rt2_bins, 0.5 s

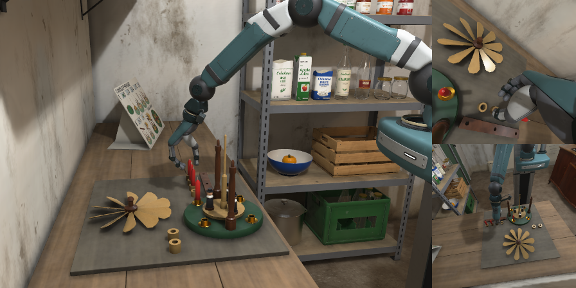R 625 -270 119, -33 -1 -94, 92 -22 -32, 29, tips 15 25 124, 24 69 125, 7 69 125. Camera 608 848 521, -6 -96 -29, -100 5 2

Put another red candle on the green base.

0 120 104 115 130 132 120 177 128 128 128 128 128 128 128 128 128
